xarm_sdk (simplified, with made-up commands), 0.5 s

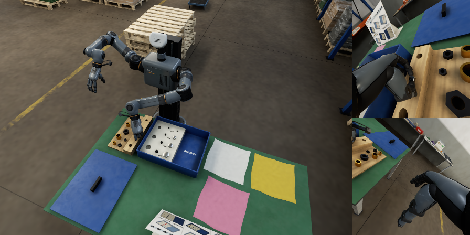R 429 -331 1060, 0 0 -100, 100 0 0, 96, tips 17 -13 122, 29 106 123, 6 107 125, -18 107 121. L 614 70 885, 0 0 -100, -73 -68 0, 6, tips 17 -29 108, 25 -58 109, 6 -44 64, -13 -42 57. Base. Camera 1229 587 1985, -61 -23 -76, -38 92 3
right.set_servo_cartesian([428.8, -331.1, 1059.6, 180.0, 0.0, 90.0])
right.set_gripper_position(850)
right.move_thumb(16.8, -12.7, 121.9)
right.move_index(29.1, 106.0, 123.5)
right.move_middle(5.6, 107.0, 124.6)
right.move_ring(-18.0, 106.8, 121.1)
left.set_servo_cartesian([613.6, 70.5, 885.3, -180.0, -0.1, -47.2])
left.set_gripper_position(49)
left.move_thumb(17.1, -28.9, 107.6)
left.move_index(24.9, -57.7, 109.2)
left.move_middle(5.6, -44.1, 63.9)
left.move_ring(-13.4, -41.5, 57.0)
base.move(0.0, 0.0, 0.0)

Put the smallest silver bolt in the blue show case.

right.set_servo_cartesian([428.9, -330.9, 1059.6, 180.0, 0.0, 90.0])
left.set_servo_cartesian([614.4, 70.6, 895.6, -180.0, 0.0, -47.2])
left.set_gripper_position(0)
left.move_thumb(17.4, -32.3, 106.2)
left.move_index(23.8, -50.7, 105.6)
left.move_middle(5.6, -45.2, 63.1)
left.move_ring(-13.4, -42.5, 56.1)
base.move(-0.1, 0.0, 0.0)
